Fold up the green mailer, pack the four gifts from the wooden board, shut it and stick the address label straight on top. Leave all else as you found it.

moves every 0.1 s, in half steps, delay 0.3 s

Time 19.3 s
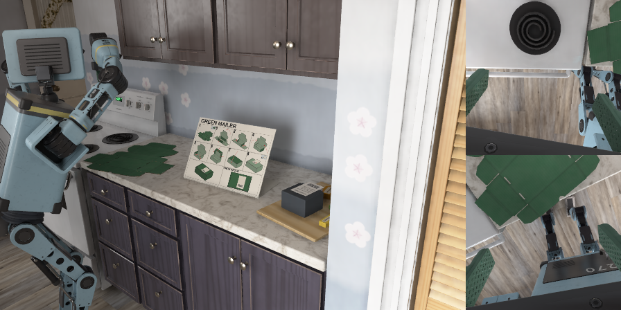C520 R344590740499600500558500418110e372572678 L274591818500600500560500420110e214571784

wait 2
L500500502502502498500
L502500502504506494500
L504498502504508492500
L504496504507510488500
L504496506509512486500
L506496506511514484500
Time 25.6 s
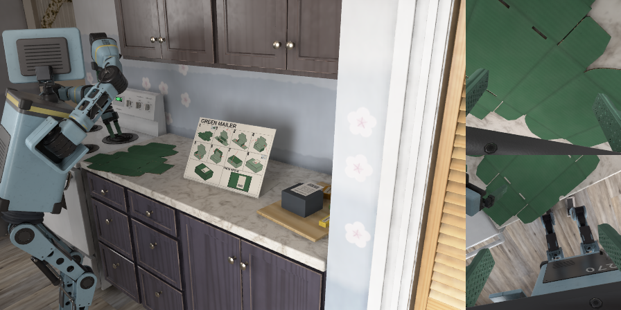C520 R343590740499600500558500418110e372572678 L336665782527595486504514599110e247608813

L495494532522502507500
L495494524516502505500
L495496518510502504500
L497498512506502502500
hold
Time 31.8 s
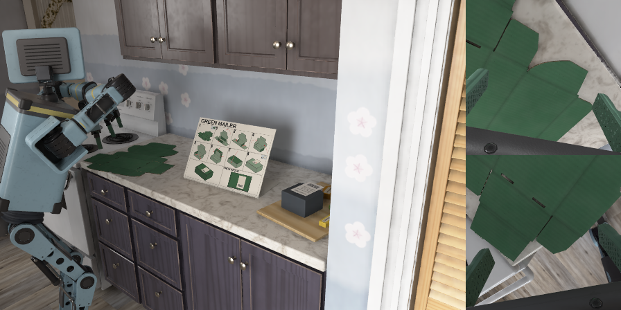C520 R326661743503595530539526412110e379581680 L333664797517597514510484598110e250603812

R519490523511472468500e498504506
R515488521511474472500e496504506
R511488521509476474500e500504504
R509488518509480478500e496504506
R507490514507484480500e498502504
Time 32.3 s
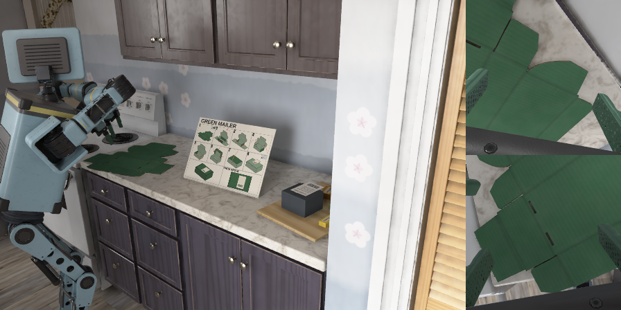C520 R333659750520587545573517433110e378582682 L333664797517597514510484598110e250603812

R505490512507486482500e498502504
R504492510507488486500e500502502
R504492510505490488500e500502502
R504494508502492490500e500502502
R502494504502496494500
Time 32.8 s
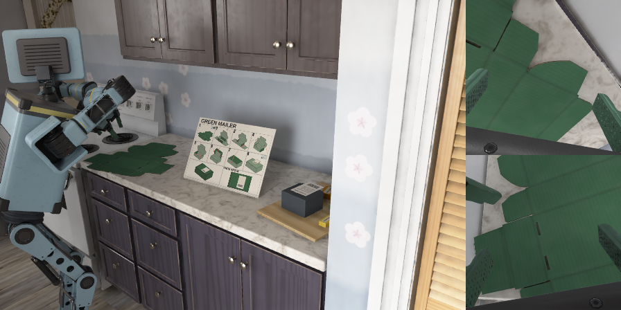C520 R335656754528578556586505449110e378583683 L333664797517597514510484598110e250603812

hold
hold
R500500502
B499499504
B498498511
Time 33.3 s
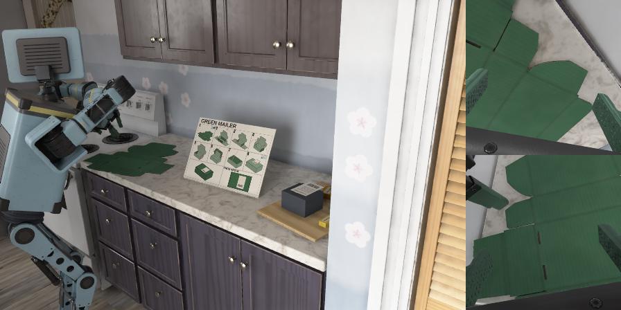C520 R336654756530575559589500454110e377583683 L333664797517597514510484598110e250603812

R500500498 B498497514
B499498509
hold
hold
hold
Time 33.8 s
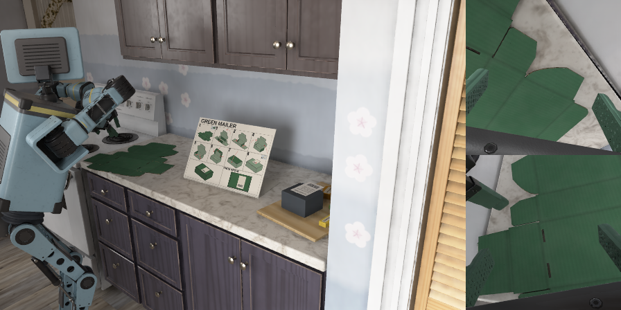C520 R333654756529574560590500457110e377583685 L329664797517597515507484598110e247603810

hold
hold
R537522522500500500474 L525514513496476496460
R576544545 L551532528492450492460
R594554552 L554546542489430487462
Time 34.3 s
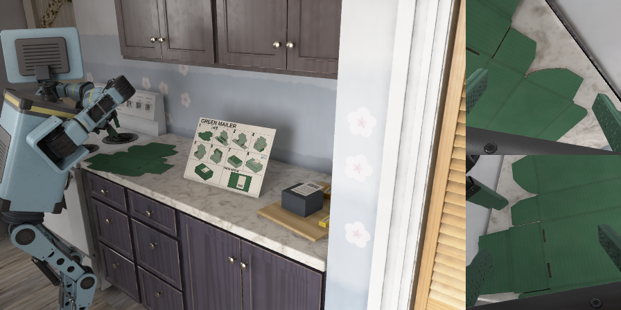C520 R334654757528575560590500457110e377583685 L330664798517597515507484598110e246603810

R594552552 L542548552489420485500
R588550550 L532550555489416483500e530518501
R588548550 L532550555489414483500
R590550552 L534552556487414483500
R588554550 L532552551489422483500
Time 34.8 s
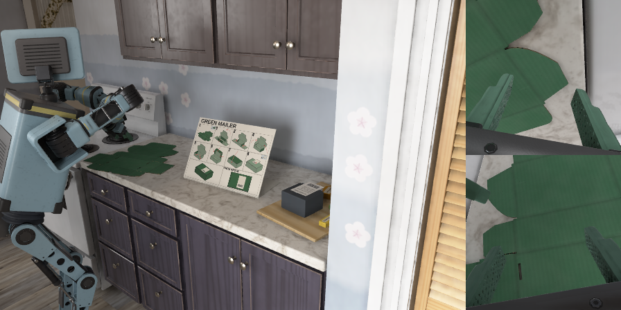C520 R354666768528575560590500457084e385592684 L340674807517597517452493587063e255607811

R572548543 L521528533494452490500
R553544530 L505508512498482496500
R527540515
R508540504
R500538502
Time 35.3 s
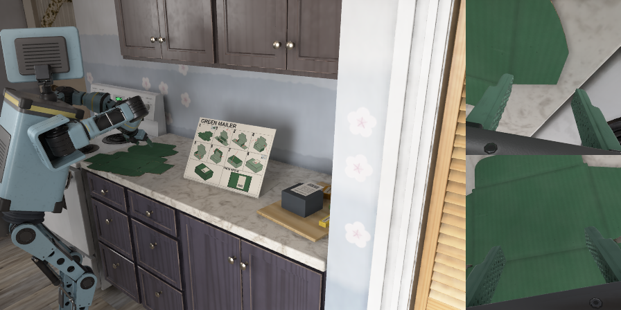C520 R376680781528575560590500457084e389605684 L347685819518596520410508543063e262613811

R500538500
R500538500
R498536500e496520510
R498522500 Le500494500
hold
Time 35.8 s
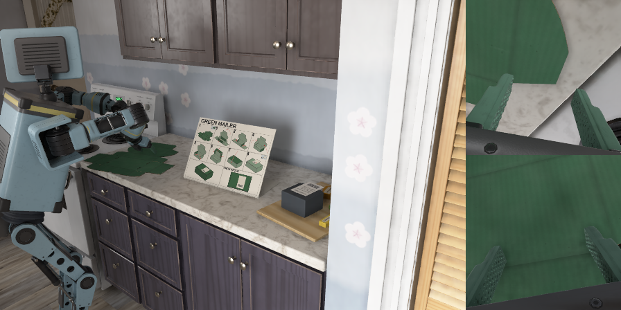C520 R379691782528575560590500457084e389613686 L347685819518596520410508542063e262613811

R498522498498500502500
hold
hold
hold
hold
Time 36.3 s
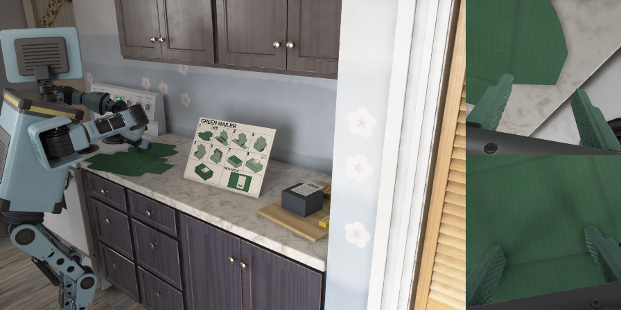C520 R379692782529573562590500457084e389614686 L347685819518596520410508542063e263612811

L504500504
hold
hold
L502500502
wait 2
R498526500 L502524502
R498530500 L502546502
R498532500 L500538504
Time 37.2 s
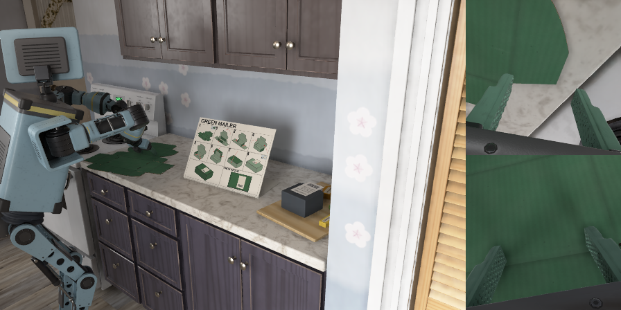C520 R379692782529573562590500457084e389615686 L347685819518596520410508542063e263612811

L502514504
hold
hold
hold
hold
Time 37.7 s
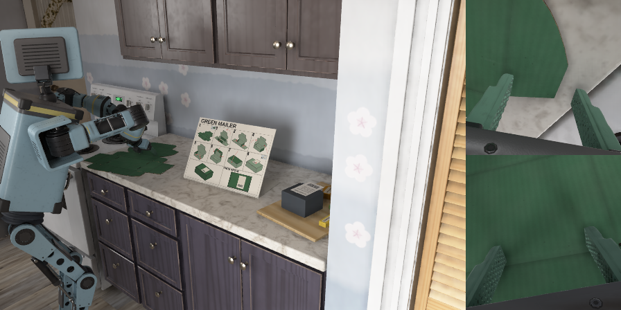C520 R379692782530572562590500457084e389615686 L347691819518596520410508542063e264615811

L502502504
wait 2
L504504504
L506508504
L506508504
L504508504
L502508504
L502508504
L506508502
L510510498
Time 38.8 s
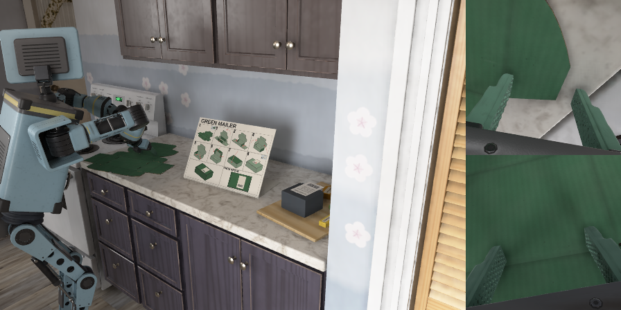C520 R379692782530572562590500457084e389615686 L348692819518596520410508542063e264616811

L514510497
R498532500 L518510495
L522508493
L522508493
hold
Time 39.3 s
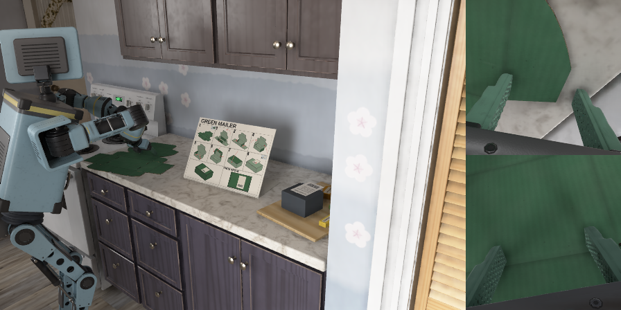C520 R379692782530572562590500457084e389615686 L348693819517596521410507542064e266616810

L512508499
hold
hold
hold
L506498502498500498500
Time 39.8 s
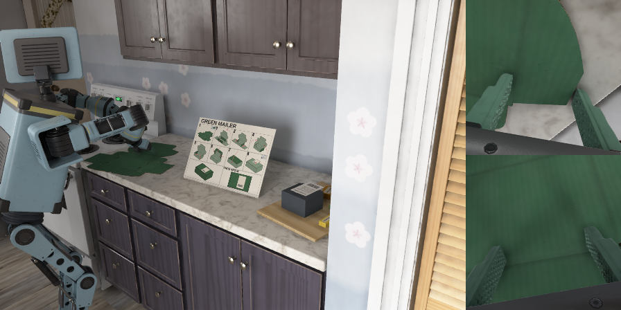C520 R379692782530572562590500457084e389615686 L351693818517596521409506542064e269616810

L510492500498502498500
L512484499498502496500
L514478497
L516476495
L520480495
L520484493
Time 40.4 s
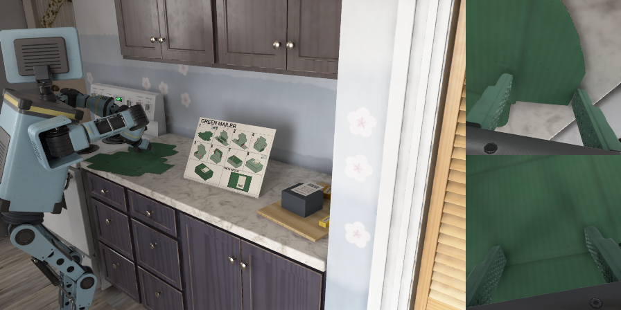C520 R379692782530572562590500457084e389615686 L351691818517596521410507542064e268616810

L518488495
L502502502
L484518509
L481536513
L487544511
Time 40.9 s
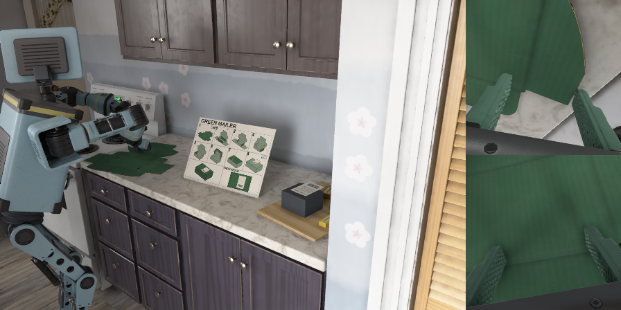C520 R379692782530572562590500457084e389615686 L353686817517596521410506542065e269614810

L498532504
L504516502
L510508498
L516506497
L520494495
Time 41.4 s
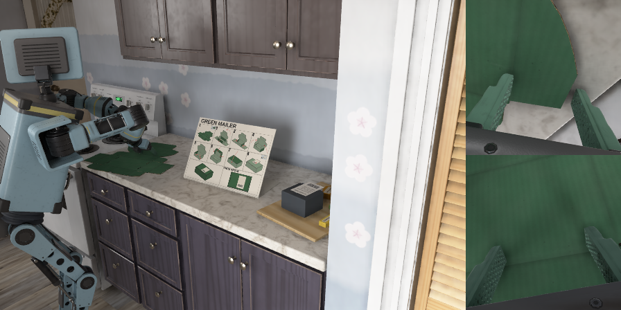C520 R379692782530572562590500457084e389615686 L350693819518596520410508543063e266617811

L518482495
L518472495e510482496
L522472493498502498492e510482496
L518476495496502492500e498490500
L516482497495500488485
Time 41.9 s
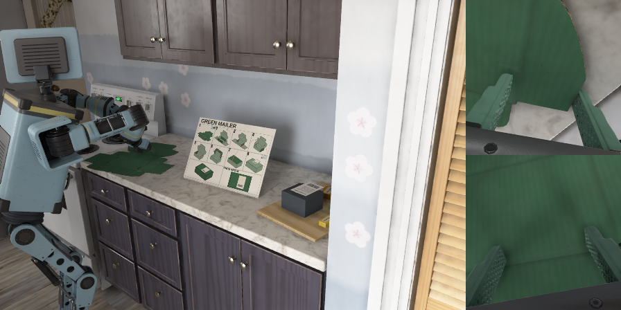C520 R379692782530572562590500457084e389615686 L352691818517596521410507542064e268617810

L518496495496500494500
L520514493500500502483
L516524495502500508500
L510528498504500510481
L506522502504500508500
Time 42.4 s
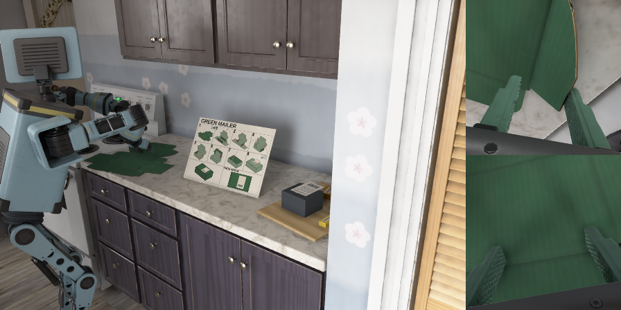C520 R379692782530572562590500457084e389615686 L354685816521596519410511542047e268614810

L504510504502500504500
hold
hold
L504504504500500502486
hold
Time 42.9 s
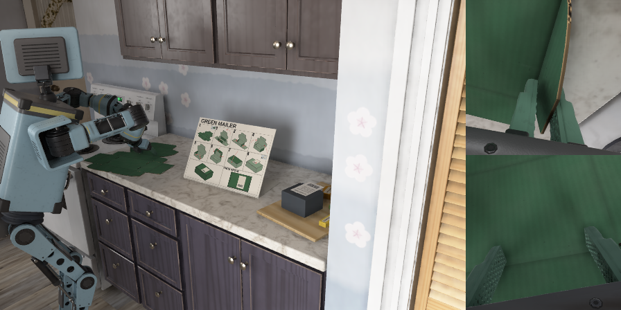C520 R379692782530572562590500457084e389615686 L356689816515597522410504543014e274615808

hold
hold
hold
hold
R500494498
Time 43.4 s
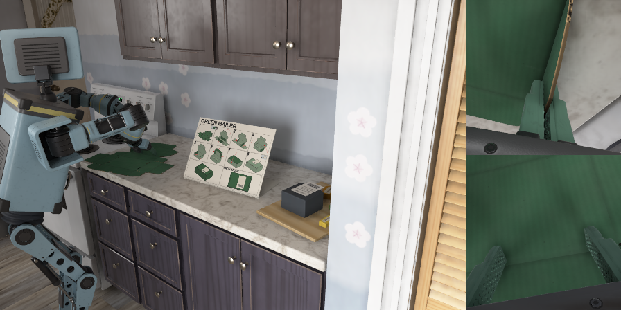C520 R379692782530572562590500457084e389615687 L357689815515597521410504544003e275615808

R498464492 L500504508502500502500
R498458464498508502500 L524504503502508502500
R493482428498518500508 L554506494500518502500
R492502412498522500500 L571506485500524500500
R488504411500524502510 L571506483500524500500
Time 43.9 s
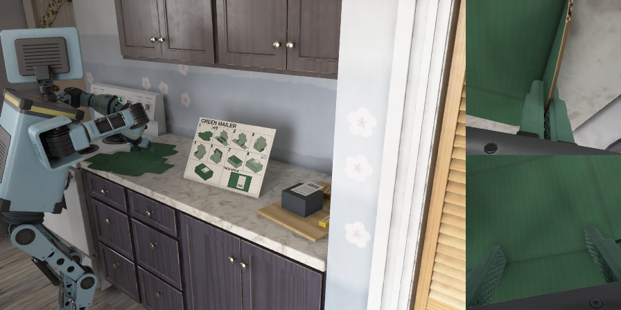C520 R378688781529574561590500457084e390612686 L357689816515597521410504544002e274615808

R478502413500524502500 L569506485500524500500
R468502416500524500503 L567506483500524500500
R462502420500526500500e494494506 L567506479500524500500
R455504422498526500500 L567506475500524500500
R449504428498526500500 L567506475500524500500
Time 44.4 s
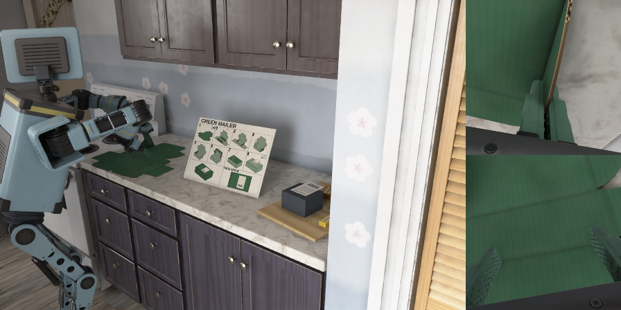C520 R375686759539574554580501441095e395607678 L374689813518597518421504561002e289617803

R447506436500524500500 L561506475500522500500
R464520462500516500500 L537506484500514498500
R487536487498506500503 L512506495
R500544500
R500540502
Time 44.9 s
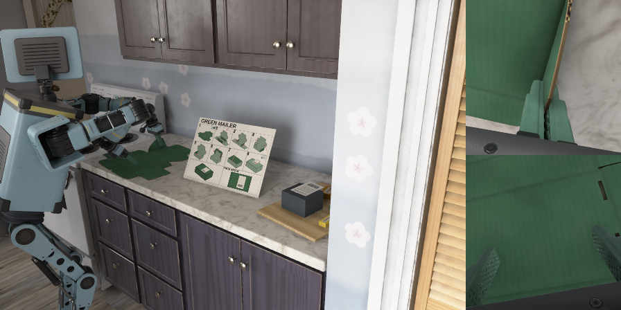C520 R362686739551574544565501424098e392608682 L392689807522597514436504577002e304621793

R500530500 L502506500
hold
hold
hold
hold
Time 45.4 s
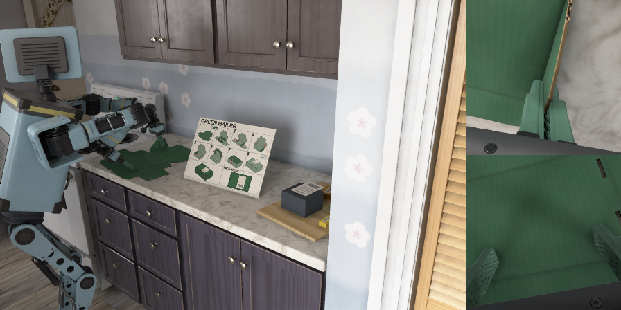C520 R360692738554573543563500422101e390613685 L393689806523597513438504578002e305622792

L498492504489502477504
R502532500496500506500 L494478506478504455500
L488464505470508445500
L484458503470512449500
L480458497472522461500
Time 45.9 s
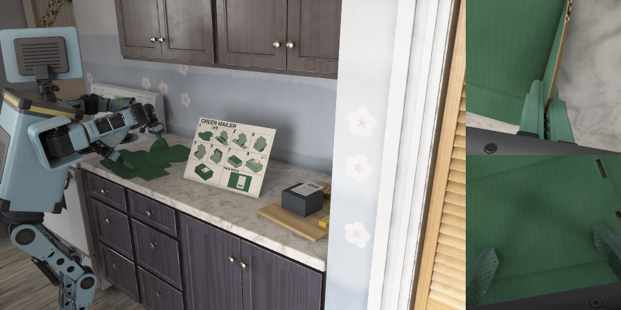C520 R360692738554572543562500422101e390613685 L392688806533594507439515578003e302622795

L476458495475530475500
L474458491483538485500
L472462489488542493500
L471464487496542498500
L469464483504542500500
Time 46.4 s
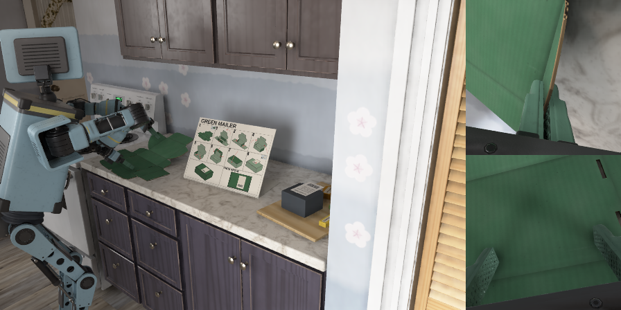C520 R360692738554572543563500422101e390613685 L388678804563574475466555577003e278631807

L465466480510542500500
L463468478514542499500e492476506
L459472474518538491500
L457472472523536483500
L455476472521538469500
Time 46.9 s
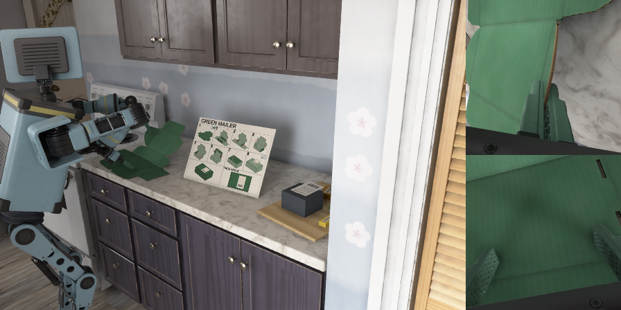C520 R360692738554572543563500422101e390613685 L380669800552572455498554584003e276631808

L455480472518542457500
L455486470518548453500
L453490468520552455500
L451498466526556457500
L450504462530556457500
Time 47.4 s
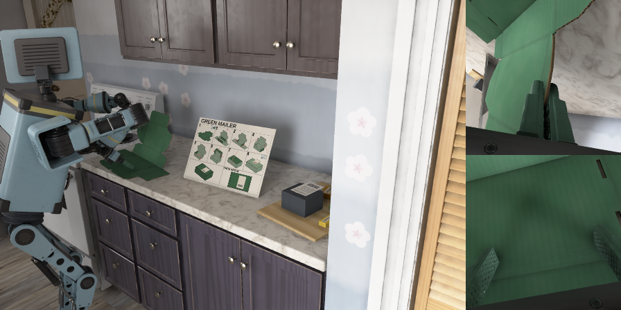C520 R360692738554572543563500422101e390613685 L368661792556565449541531586003e262630811

L450514460536554460500
L450522458542552462500e460504498
L448534456548546462500
L448546456552536460500
L450560460550520458500
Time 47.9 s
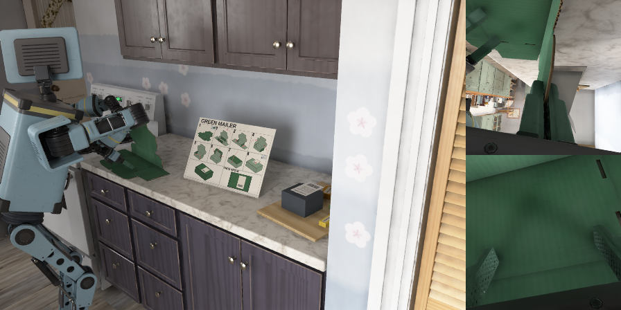C520 R360692738554572543563500422101e390613685 L354659782554558439581482555003e249636811

L455564466544506458500
L475548483527500473500
L496526498
L504516504502502504504
L506516504502502504500
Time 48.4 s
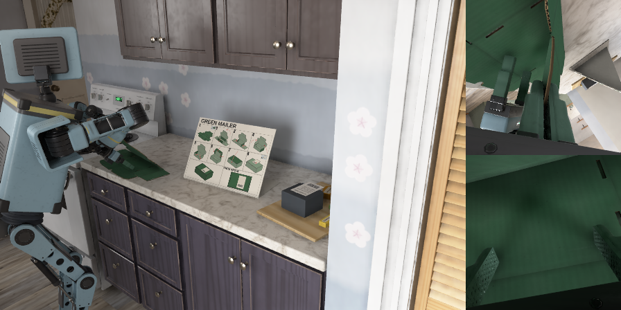C520 R360692738555572544563500422101e390613685 L340668770566558453572433519003e229636808

hold
hold
hold
L531496527477494527490
L556476549452488552500
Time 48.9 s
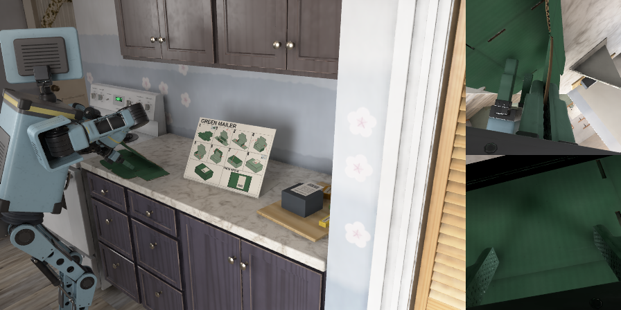C520 R360692738555572543563500422101e390613685 L340668770567557453571432518003e227636807

L573470563443482562500e617502519
L575480565443478562500e618496511
L575494563447474562500e616498503
L573504563451472560500e614496495
L568514557459474556500
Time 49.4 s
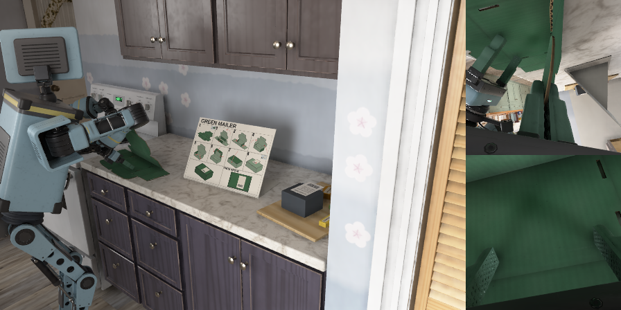C520 R360692738554572543563500422101e390613685 L350661778550560438586471541003e242637810

L560522551468478549500
L552522542472482543530
L533518528485488527500
L515510513496494510500
hold
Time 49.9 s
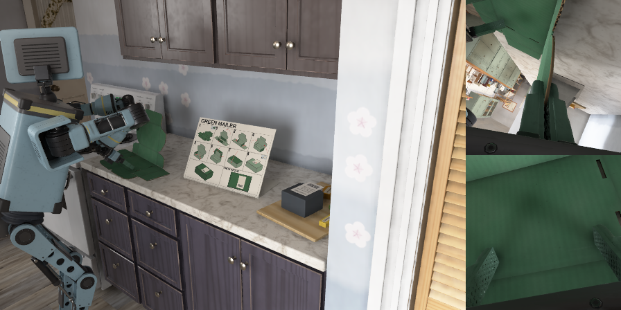C520 R360692738554572543563500422101e390613685 L367661792536554424575532558002e272635808

hold
hold
L500504508
L487500527
R502524500 L472494551
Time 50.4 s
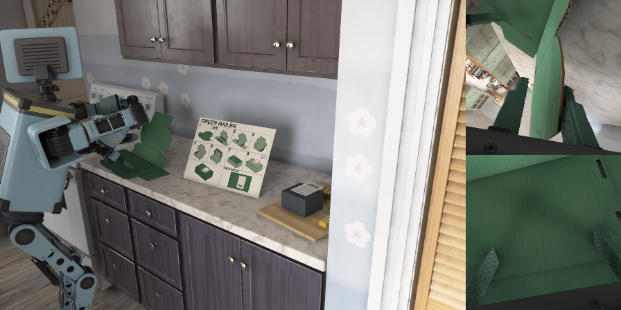C520 R360692738554572543563500422101e390613685 L369662794535554423570540560032e279635806

R504490502494500510500 L465492561
R510456502489500514500 L464492554502500500518
R518452507485500517500 L459496522508498500500
R520480505481500523500 L455502486516494499500
R524500507479500525500 L453510470520492499500
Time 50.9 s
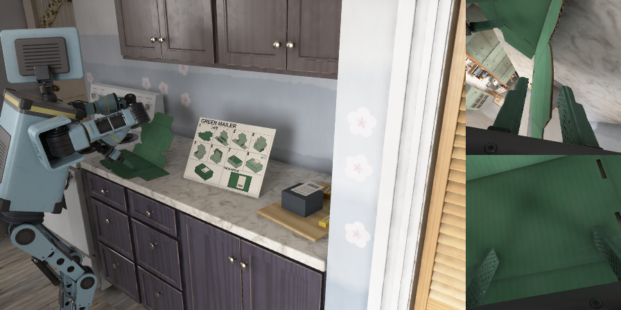C520 R361689738551575541563500422101e391612684 L363661804535554423569540560033e278634807

R526502511477500527500 L451508468522492497500
R532502511471502533500 L442512463524490497500
R536502512466502537500 L434512457528490497540e390480501
R537502514466500539500 L437514441532494499540e408476496
R535504514468500539500 L447518424534502504540e436480495
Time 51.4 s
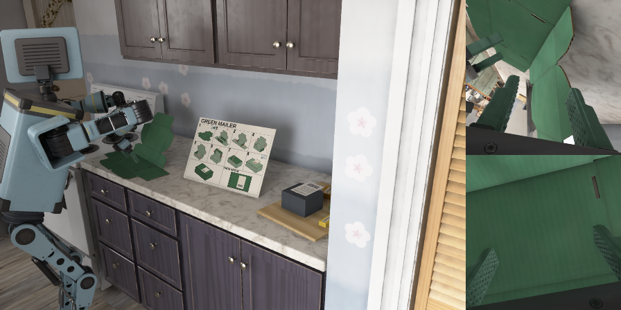C520 R367685740533591524562499422101e397607675 L350661800541565436566528570050e258632811

R526516509477500529500 L462526410534510506534e474486497
R512530503487500513500 L474528401532516507500
R504536502496500504500 L479528397532518509500
R500542500 L481532397532518511500
R500540500 L488540405526516509500
